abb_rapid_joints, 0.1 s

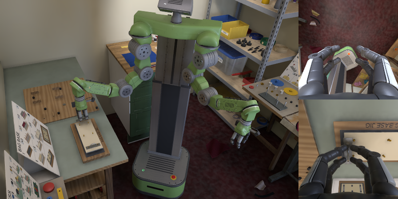R joints 47 -10 55 73 109 160 21, 355 -490 908, 0 -1 -100, 75 66 0, 6, tips 18 -10 147, 18 12 146, -18 12 147, -18 -13 147. L joints 48 -27 80 64 110 159 -150, 326 471 945, 0 0 -100, 85 -52 0, 40, tips 18 28 147, 18 -28 146, -18 -28 146, -18 28 146. Torso joints 727. Base. Camera 1499 196 2031, -78 -17 -60, -25 97 4
T_ROB_R: MoveAbsJ [46.7,-10.5,54.5,73.3,109.0,160.2,21.3], vmax, fine, tool0;
T_ROB_R: g_MoveTo 6.2;
T_ROB_R: Set_thumb [18.5,-9.9,146.7];
T_ROB_R: Set_index [18.4,12.3,146.0];
T_ROB_R: Set_middle [-18.4,11.5,147.2];
T_ROB_R: Set_ring [-18.4,-13.2,146.6];
T_ROB_L: MoveAbsJ [48.4,-27.5,80.1,64.3,110.4,159.2,-149.7], vmax, fine, tool0;
T_ROB_L: g_MoveTo 39.5;
T_ROB_L: Set_thumb [18.4,27.6,146.9];
T_ROB_L: Set_index [18.4,-27.9,146.1];
T_ROB_L: Set_middle [-18.4,-27.9,146.1];
T_ROB_L: Set_ring [-18.4,27.9,146.1];
Set_torso [726.6];
Set_base [0.0,0.0,0.0];

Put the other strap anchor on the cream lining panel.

T_ROB_R: MoveAbsJ [46.6,-10.3,53.9,73.6,109.2,160.0,21.8], vmax, fine, tool0;
T_ROB_R: g_MoveTo 0.0;
T_ROB_R: Set_thumb [18.4,-4.8,144.5];
T_ROB_R: Set_index [18.4,6.1,143.7];
T_ROB_R: Set_middle [-18.4,2.6,143.7];
T_ROB_R: Set_ring [-18.4,-5.2,143.7];
T_ROB_L: g_MoveTo 39.7;
T_ROB_L: Set_index [18.4,-28.2,146.2];
T_ROB_L: Set_middle [-18.4,-28.2,146.2];
T_ROB_L: Set_ring [-18.4,28.3,146.2];
Set_base [0.0,0.1,0.0];
